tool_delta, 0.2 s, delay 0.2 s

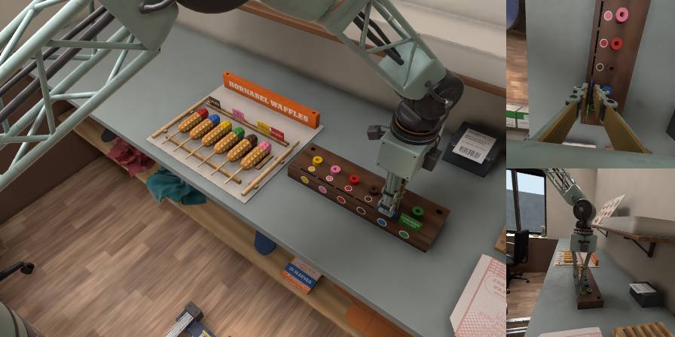R 278 758 559, 0 100 0, 65 0 76, 15. Camera 1622, -5 74 67, 100 7 0

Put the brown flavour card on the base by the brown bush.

R546504457500500500500
